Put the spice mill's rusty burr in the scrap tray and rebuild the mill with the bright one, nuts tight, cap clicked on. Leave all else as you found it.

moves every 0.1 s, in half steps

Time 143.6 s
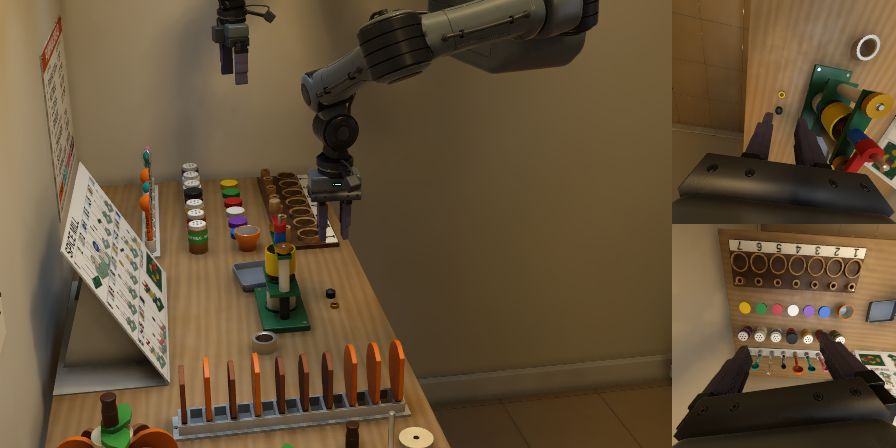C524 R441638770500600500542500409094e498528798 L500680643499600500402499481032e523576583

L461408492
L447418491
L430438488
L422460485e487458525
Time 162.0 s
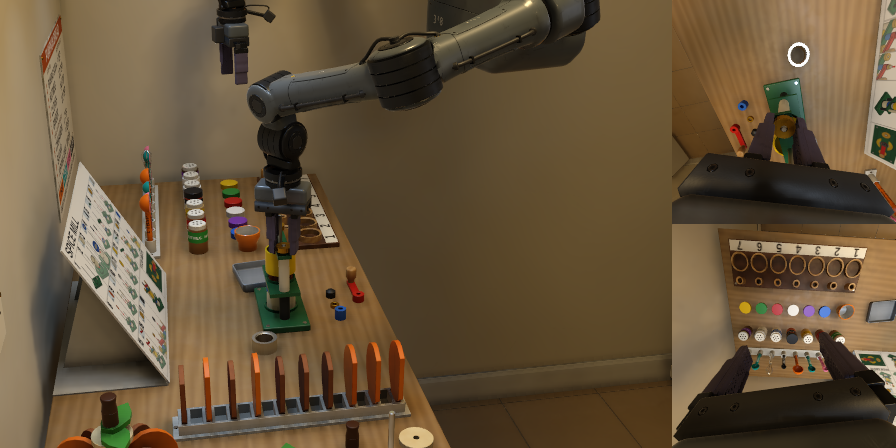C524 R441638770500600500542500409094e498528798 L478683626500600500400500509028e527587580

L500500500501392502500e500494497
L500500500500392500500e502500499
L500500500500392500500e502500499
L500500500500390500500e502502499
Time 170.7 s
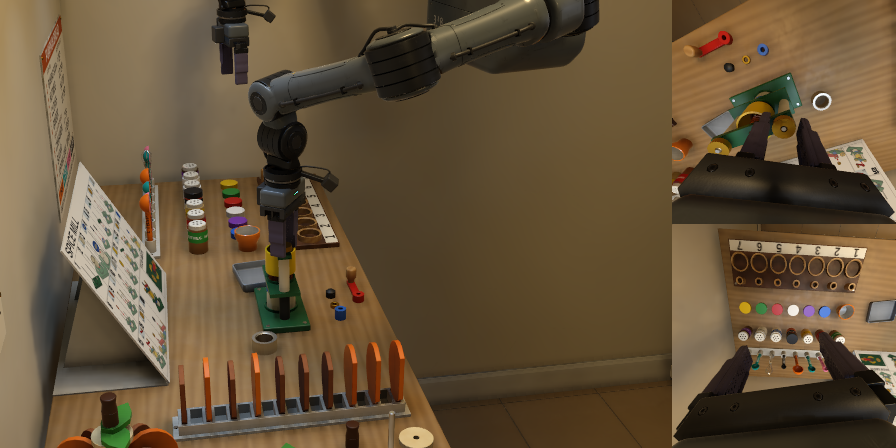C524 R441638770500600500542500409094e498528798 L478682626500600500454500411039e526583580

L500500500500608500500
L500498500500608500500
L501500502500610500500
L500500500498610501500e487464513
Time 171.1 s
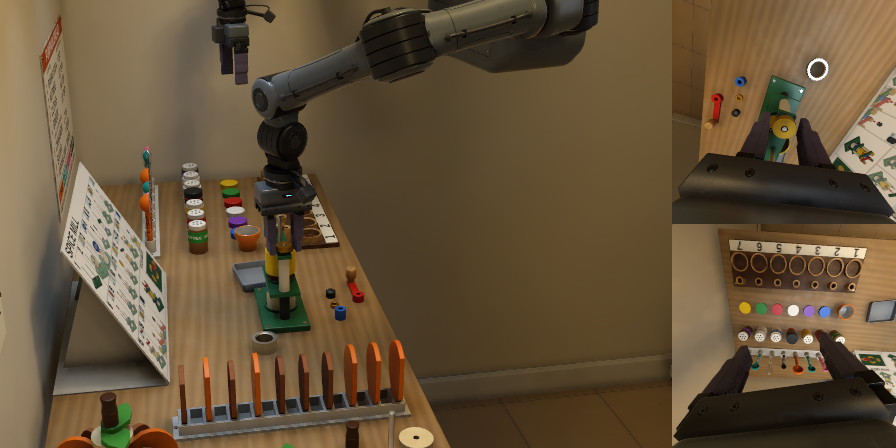C524 R441638770500600500542500409094e497528798 L478682626500600500403500475039e523577581

L499500498498608501500
L500498500500608500500
L500500500500608500500
L500500500500608500500e486464518
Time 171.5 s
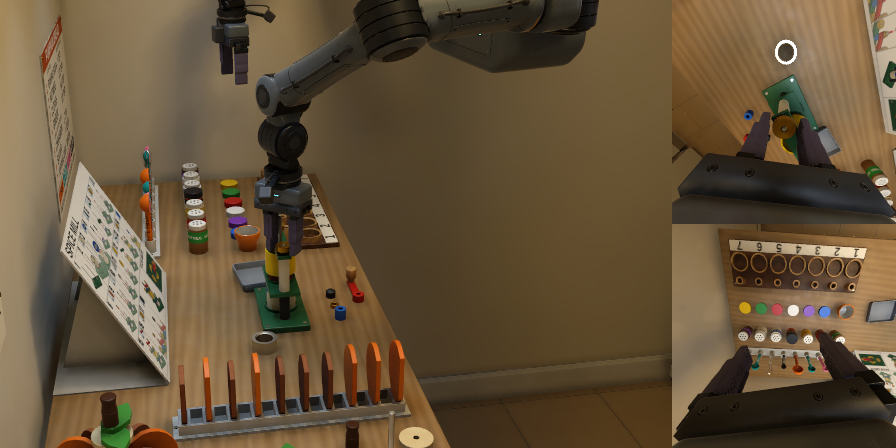C524 R441638769500600500542500409094e497528798 L478682626500600500416500555039e521569584

L500500500500608500500
L500498500500608500500e494480512
L500500500500608500500e498496501
L500500500500608500500e500500500
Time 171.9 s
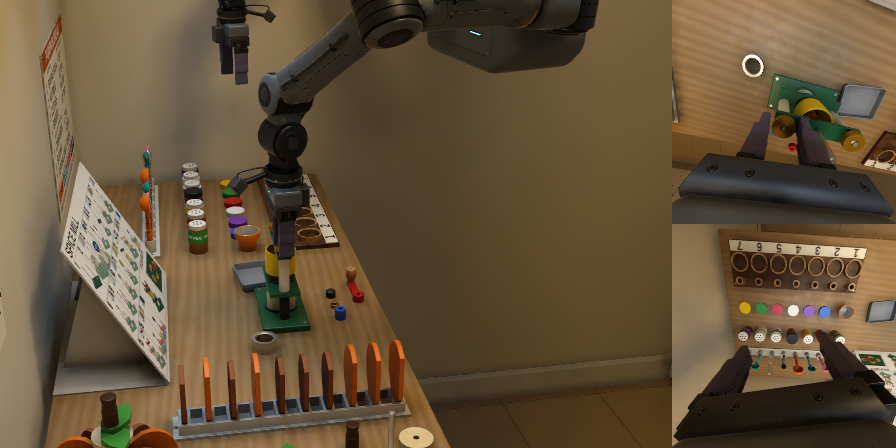C524 R441638770500600500542500409094e498528798 L478682626500600500484500599039e519565587

L500500500500608500500e500502497
L500500500500608500500e500502497
L502500499500608500500e500498503
L500500500498608501500e499498498
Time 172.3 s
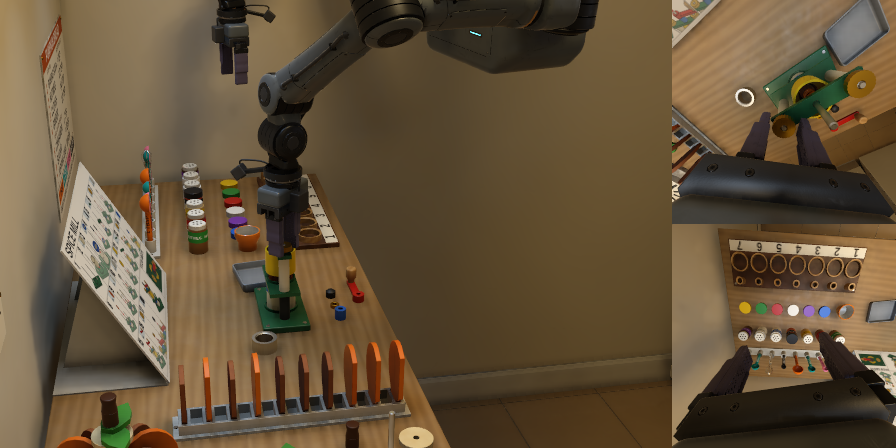C524 R441638769500600500542500409094e498528798 L478682626500600500562500578039e519564587

L500500500498610501500e500502497
Re501500502 L500500500500608500500e500504497
L500500500500608500500e500498500
Re500502500 L500500500500608500500e500498503
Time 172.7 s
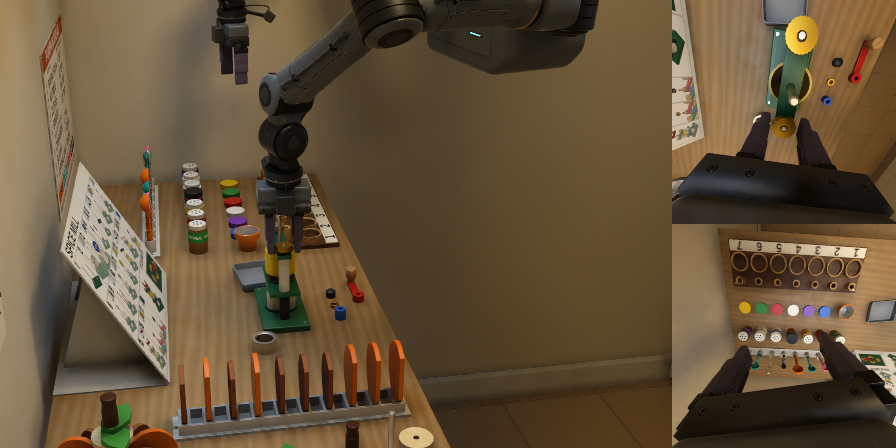C524 R441638769500600500542500409094e498528798 L478682626499600500600501507039e520565587

L500500500499610498500
L500500500499602498500
L498500501500562500500
hold
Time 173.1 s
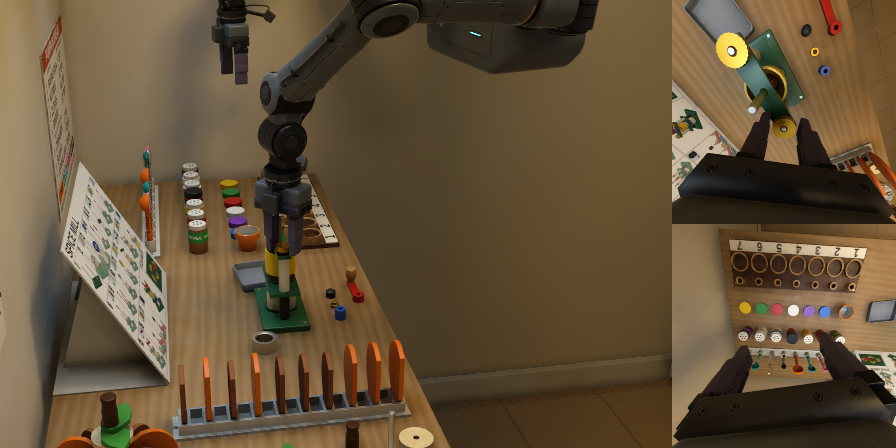C524 R441638770500600500542500409094e498528798 L478682626500600500587500451039e518561590

L500500500500502500500
L500500500500500500461
hold
hold
hold
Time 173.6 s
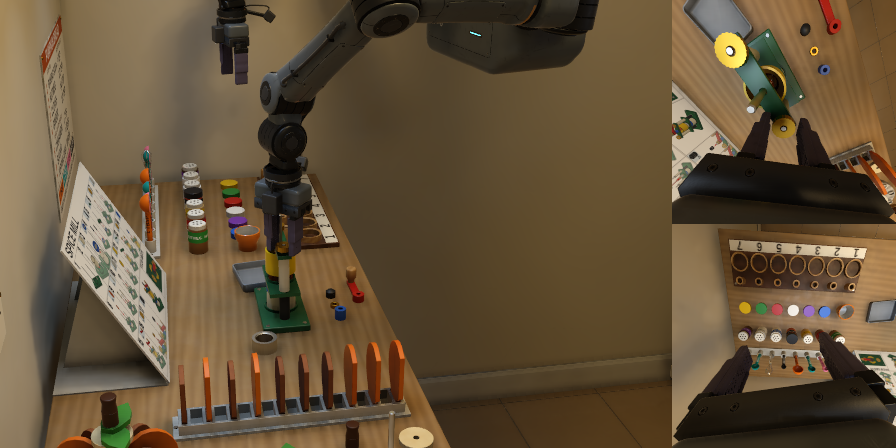C524 R441638770500600500542500409094e498528798 L478682626500600500587500450031e518561590

hold
hold
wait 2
L501500502500454500500
L501500502500408500500
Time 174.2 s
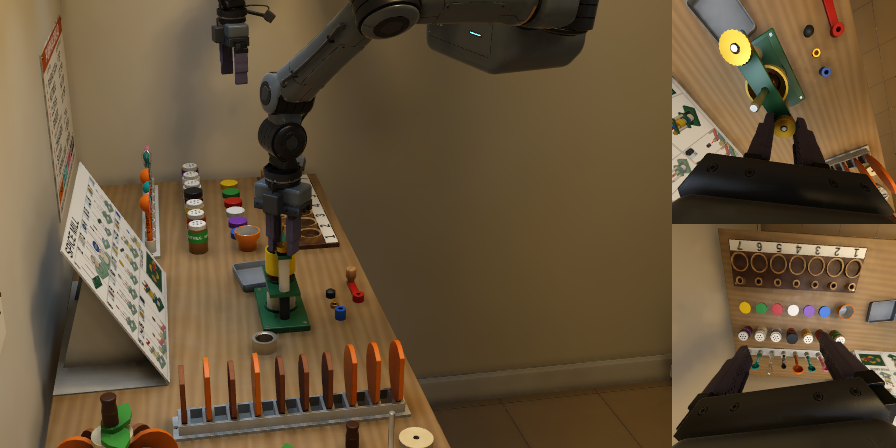C524 R441638769500600500542500409094e498528798 L477682626500600500593500463029e519562589

L501500502500392500500
L500500500501390502500
L500498500501390502500
L500498500501392502500
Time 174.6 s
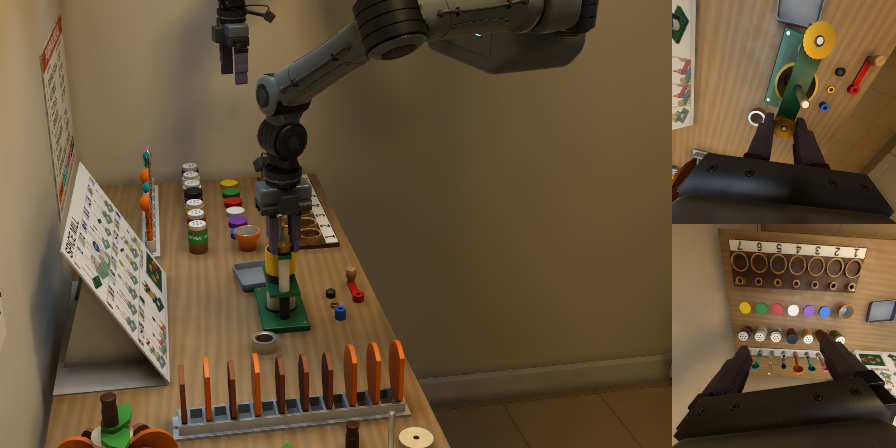C524 R441638770500600500542500409094e498528798 L478682626500600500594500534029e521570584

L500500500501392502500
L500500500500392500500
L500500500500390500500
L500500500500390500500
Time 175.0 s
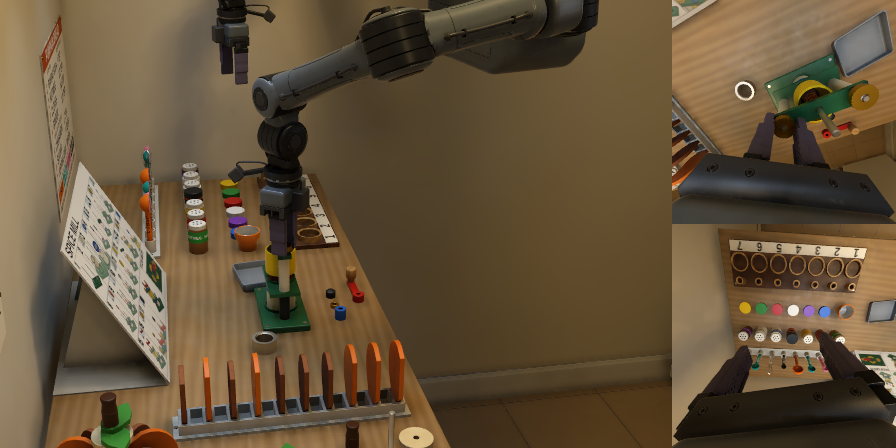C524 R441638770500600500542500409094e498528798 L478682626500600500529500596029e524577581

L500500500501392502500
L500500500501392502500
L500500500500392500500
L500500500502392499500e511520494
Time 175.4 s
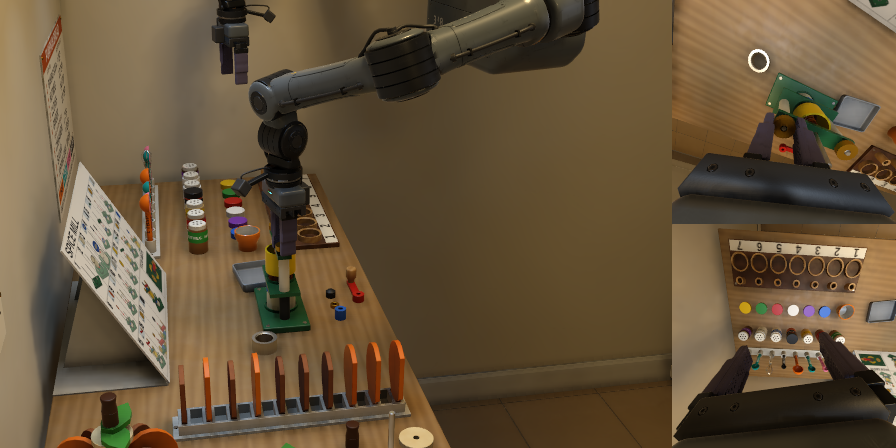C524 R441638770500600500542500409094e498528798 L478682626500600499448500586029e526584580

L500498500503392500500
L500500500500390500500e505504496
L500498500500392500500e499490498
L500498500500392500500e502498499
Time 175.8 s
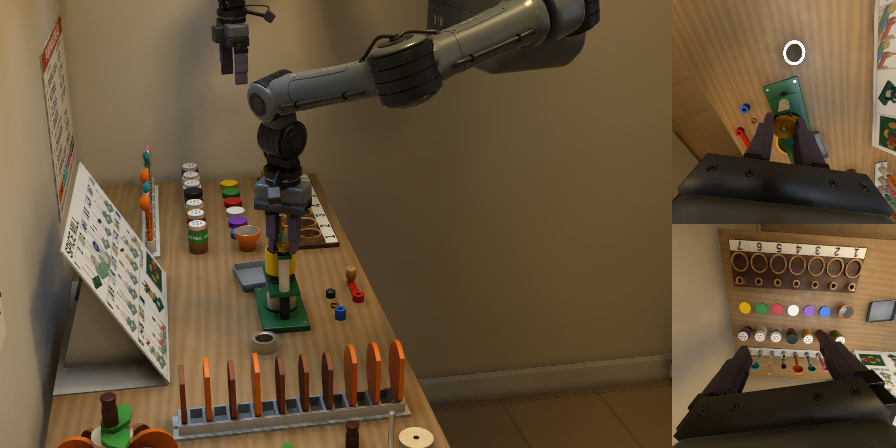C524 R441638770500600500542500409094e498528798 L478682626500600500402500519029e526586580

L502498499500390500500e502500499
L502498499500390500500e500502500
L502500499500392500500e502496496
L502500499500392500500e502502499
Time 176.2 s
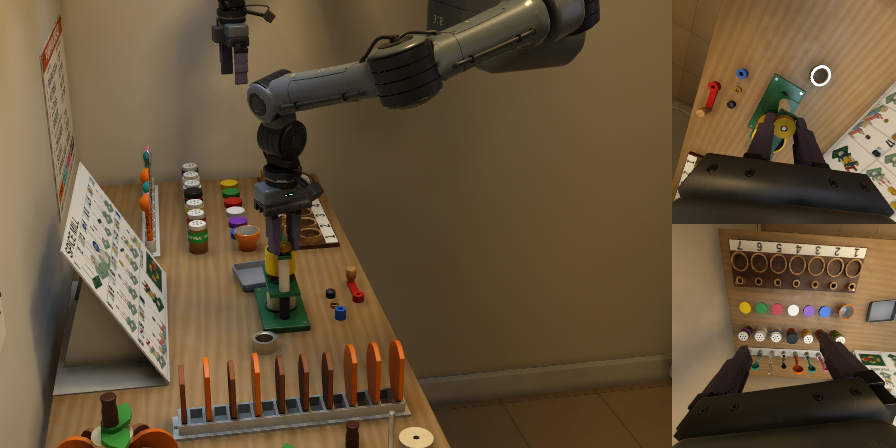C524 R441638770500600500542500409094e498528798 L477682626500600500414500449029e527586580

L502500499500392500500e502502499
L502500499500392500500e500502500
L502500499500390500500e499492498
L502500499500398500510
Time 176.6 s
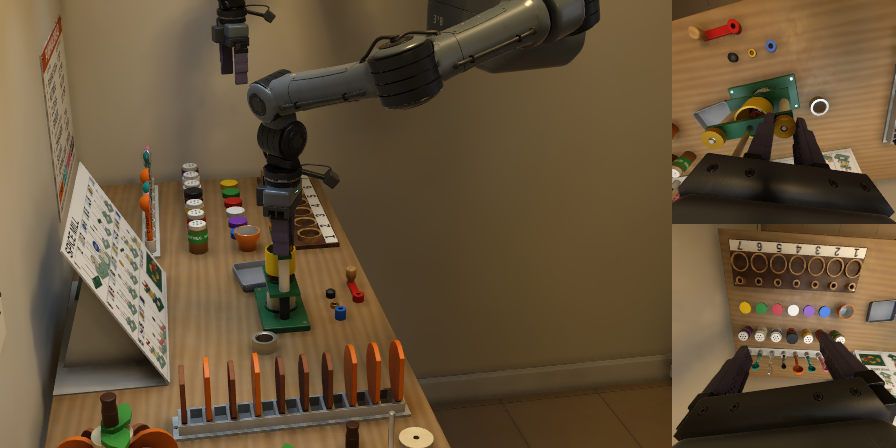C524 R441638770500600500542500409094e498528798 L477682626500600500480500402029e527586579

L502500499500438500509
L502500499500478500500
hold
hold
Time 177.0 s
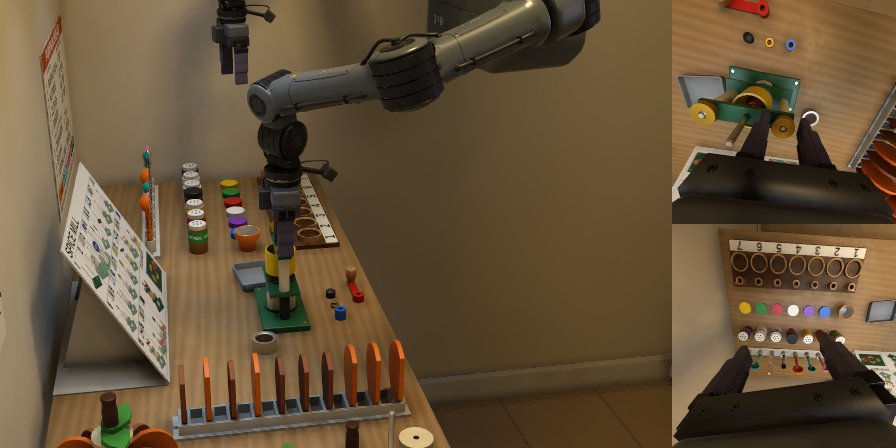C524 R441638769500600500542500409094e498528798 L478682626500600500519500402039e527587579

hold
hold
hold
L498500501500548500500e494482502
L498500501500594500500
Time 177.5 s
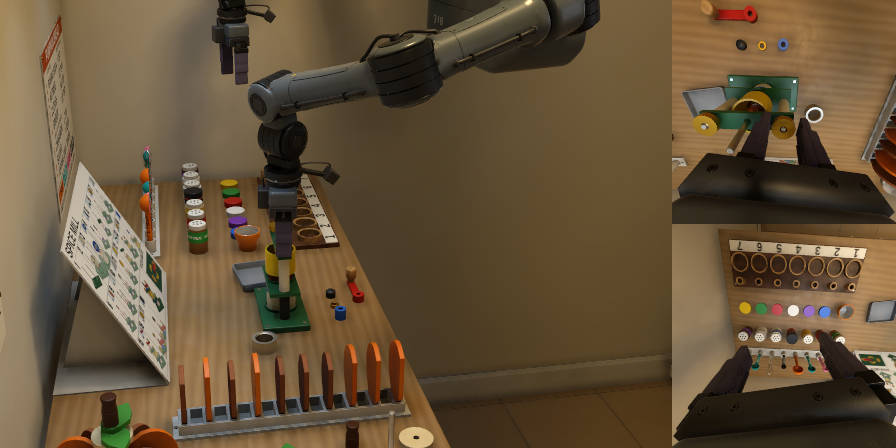C524 R441638770500600500542500409094e498528798 L478682626500600500504500400038e527586579

L500498500500608500500
L503500500500608500500e490468503
L500498500500608500500
L499498498500608500500
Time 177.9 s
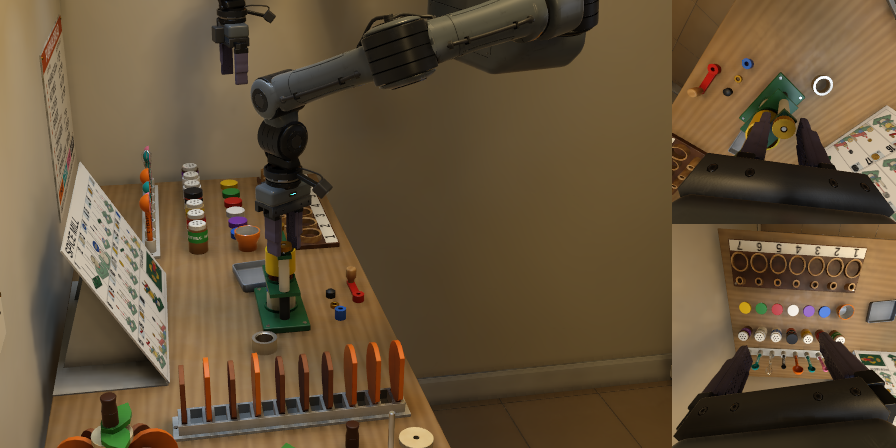C524 R441638769500600500542500409094e498528798 L478682626500600500422500437038e524579580

L500500500500608500500
L501500502500608500500e489468511
L500500500500608500500
L499500498498608501500
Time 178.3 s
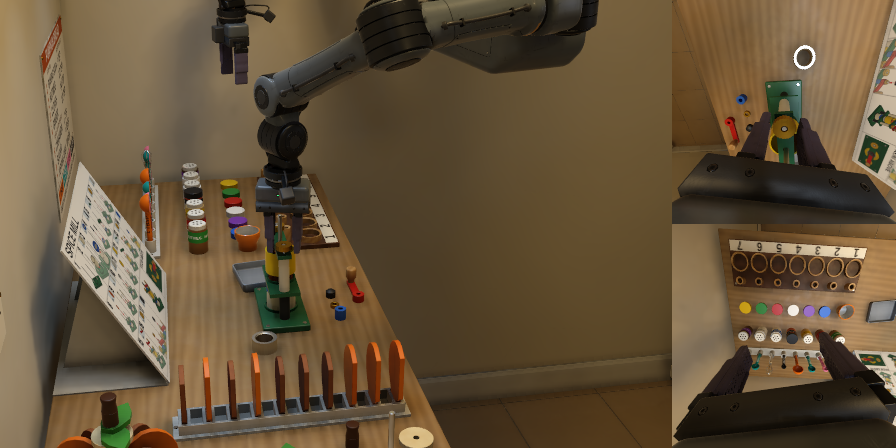C524 R441638770500600500542500409094e498528798 L478682626500600500401500515038e522573583

L500500500500608500500e486464518
L500500500500610500500
L498498501500610500500
L500500500500608500500e493480511
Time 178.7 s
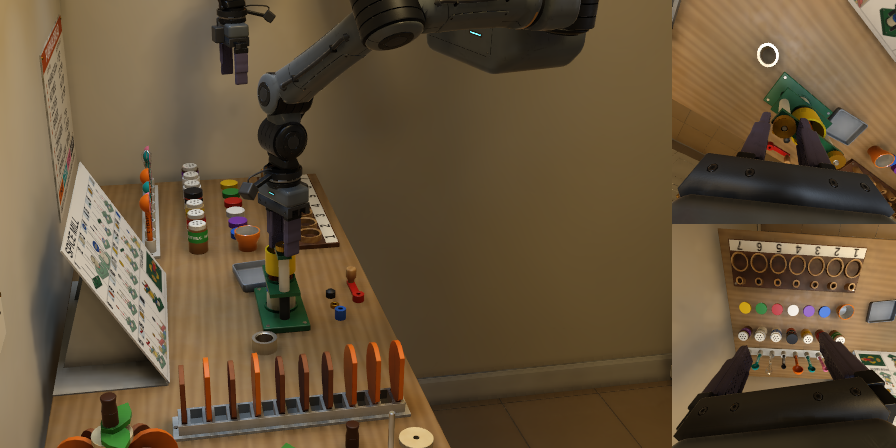C524 R441638769500600500542500409094e498528798 L478682626500600500437500578038e520565587

L500500500500608500500e498496501
L500500500500608500500e500502497
L500500500500608500500e500502497
L500498500500608500500e500498500
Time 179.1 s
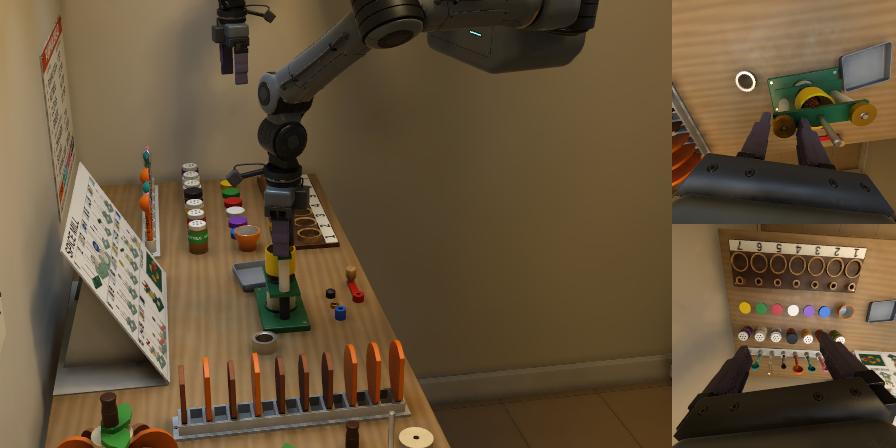C524 R441638769500600500542500409094e498528798 L478682626500600500525500597038e520565587

L500500500500608500500e499498498
L500500500500608500500e499498498
L497500500500608500500e499502498
L500502500500608500500e498496501
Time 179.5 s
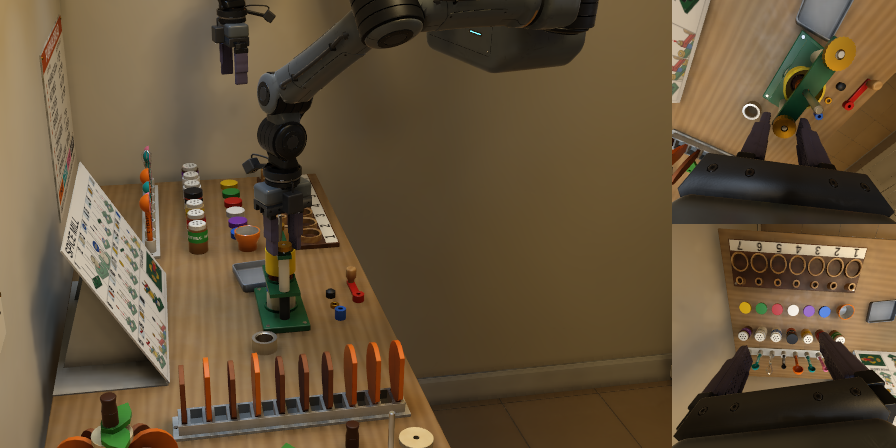C524 R441638770500600500542500409094e497528798 L477682626500600500588500547038e519565587

L501500502500610500500e498496501
L500500500500610500500e500502497
L499500498500608500500
L502500499500600500500
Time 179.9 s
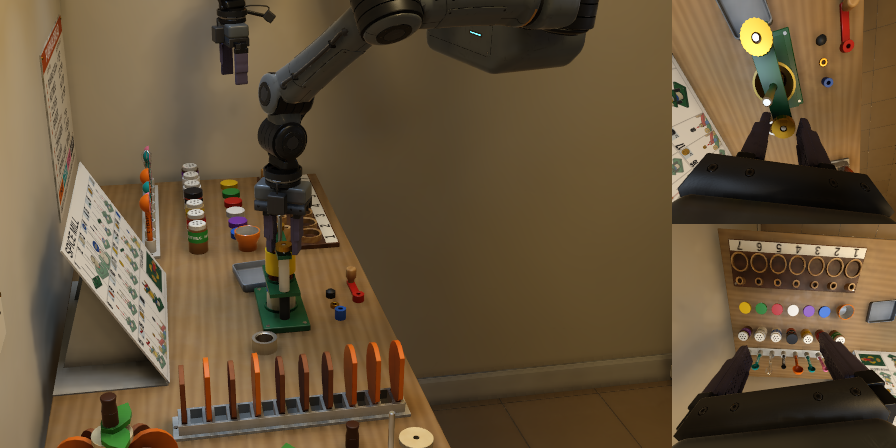C524 R441638769500600500542500409094e498528798 L478682626500600500594500466038e519563588

L498498501500562500500
L501500502500522500500
hold
L500500500500498500462
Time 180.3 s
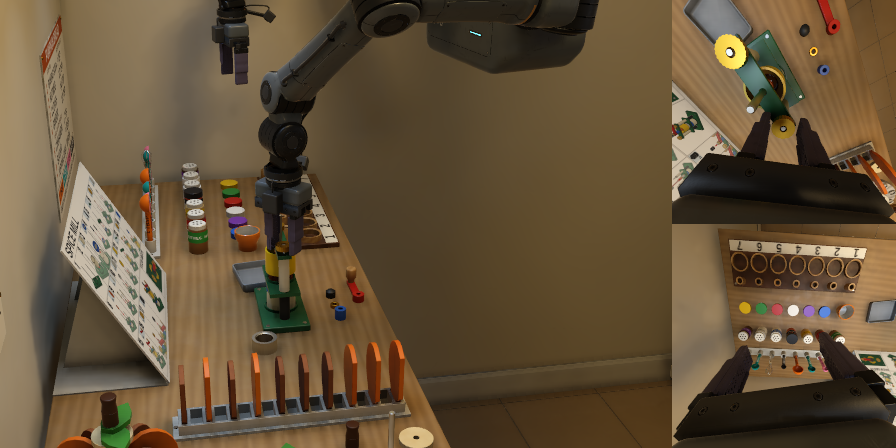C524 R441638769500600500542500409094e498528798 L478682626500600500586500449038e518561590

hold
L500500500500500500500
hold
hold
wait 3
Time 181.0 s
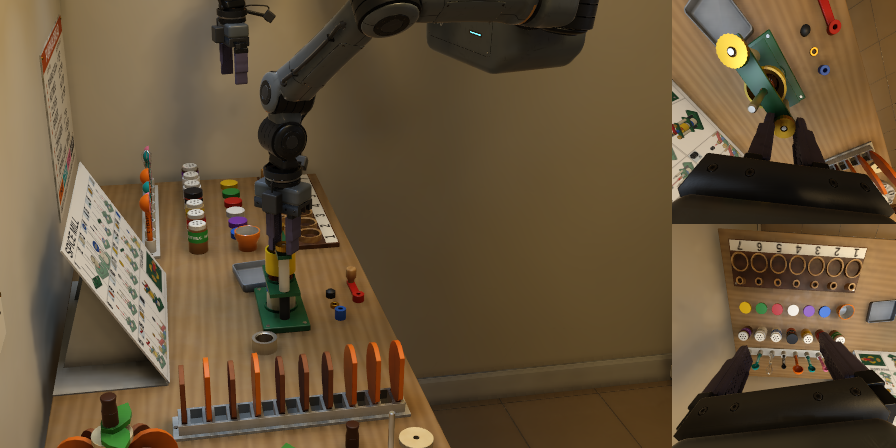C524 R441638770500600500542500409094e498528798 L478682626500600500586500450028e518561590

L500500500500454500500
L500500500500408500500
L500500500500392500500
L500500500500390500500
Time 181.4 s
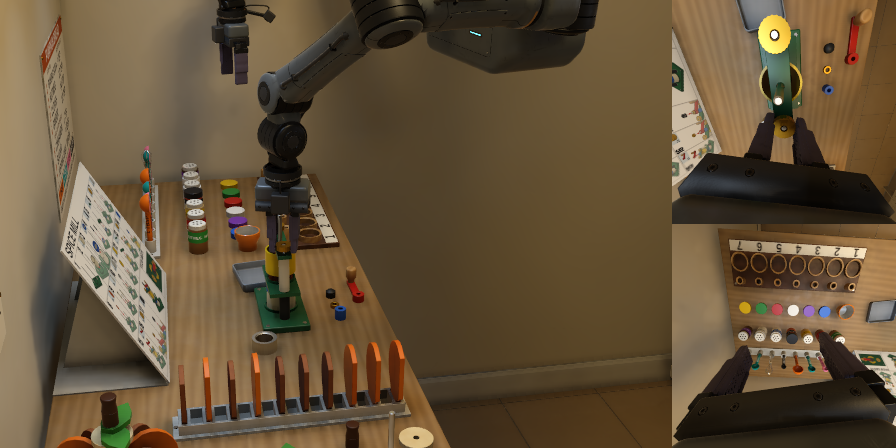C524 R441638770500600500542500409094e498528798 L478682626500600500600500503028e520566586

L500500500500390500500
L500500500500392500500
L500500500501392502500
L500500500501392502500
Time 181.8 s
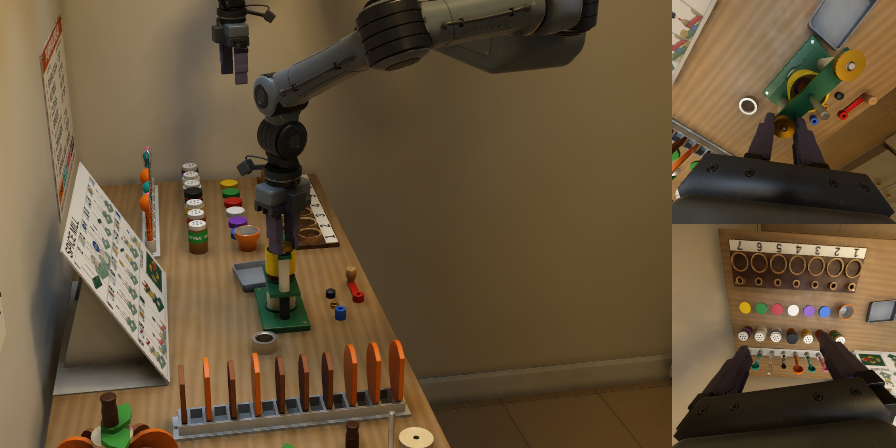C524 R441638770500600500542500409094e498528798 L478682626500600500565500576028e522574582

L500500500500392500500
L500500500500392500500
L500500500500390500500
L500500500500390500500
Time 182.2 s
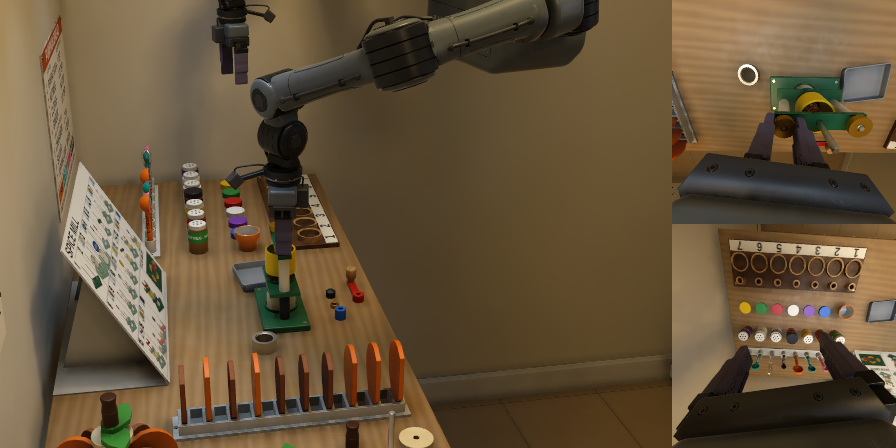C524 R441638770500600500542500409094e498528798 L478682626500600500498500600028e525581580

L500500500500392500500
L500500500500392500500e509520495
L500500500500392500500e504510499
L500500500500392500500e505502496
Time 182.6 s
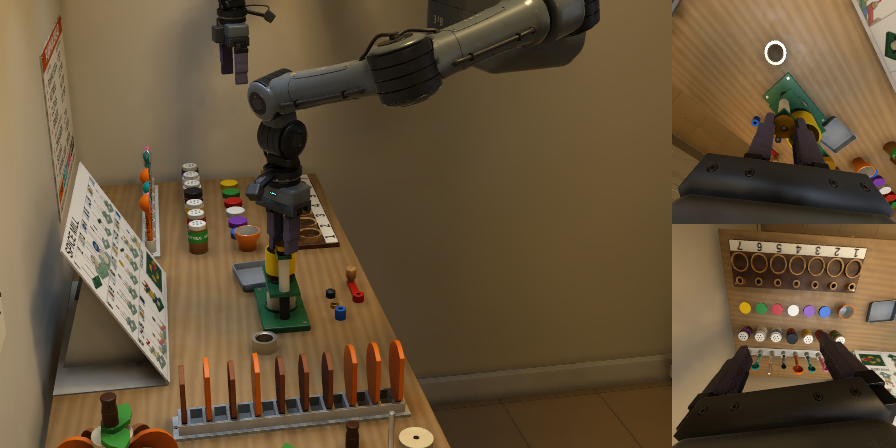C524 R441638770500600500542500409094e498528798 L478682626500600500418500557028e526586580

L500500500501392502500e500498497
L502500499500392500500e502502499
L500500500500390500500e503500498
L500500500501390502500e502504499
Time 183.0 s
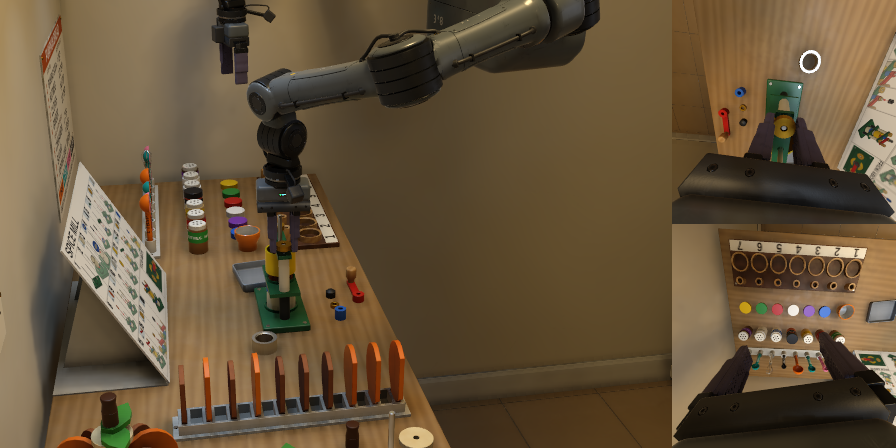C524 R441638770500600500542500409094e498528798 L478682626500600500403500478028e527586580

L500500500500392500500e502502499
L500500500500392500500e502500499
L500500500500392500500e500492497
L500500500500390500500e502500499
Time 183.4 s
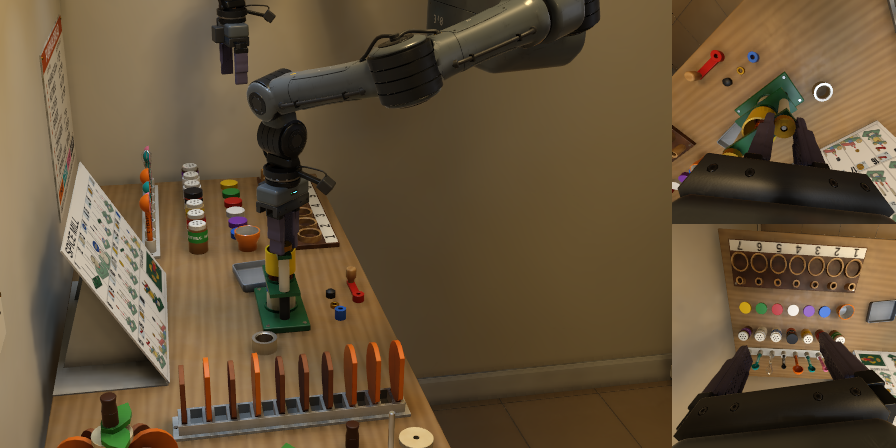C524 R441638770500600500542500409094e498528798 L478682626500600500451500413028e526585580

L500500500500392500500e502500499
L500500500500400500510e502502499
L500500500500438500500
L500500500500478500500
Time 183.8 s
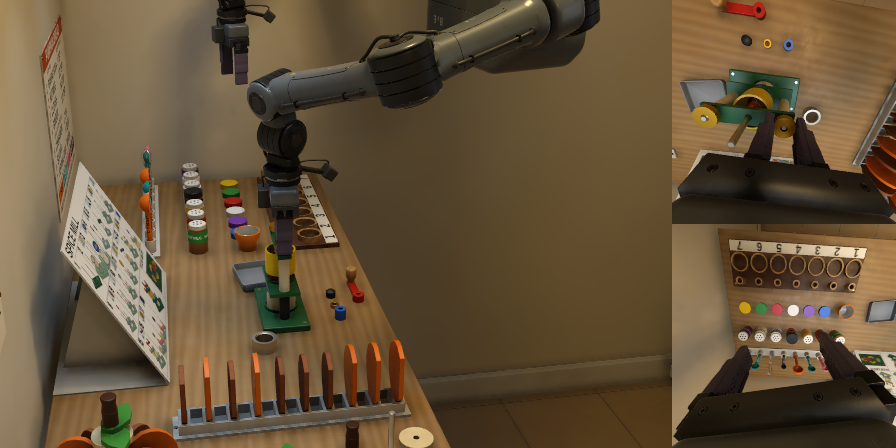C524 R441638770500600500542500409094e498528798 L478682626500600500516500401028e527586580

hold
hold
hold
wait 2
L500500500500546500500
